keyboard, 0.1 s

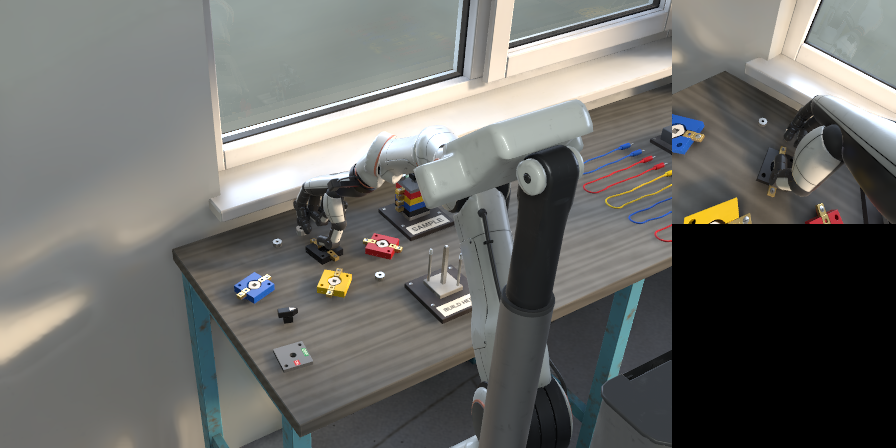R -46 1108 1472, -21 97 -15, -60 -1 80, 16, tips 25 40 155, 24 93 157, 9 62 105, -14 57 94, -30 55 85. Base. Camera 1128, 0 59 81, 100 0 0

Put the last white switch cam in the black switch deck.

> a1 r5 w2 e5 x1
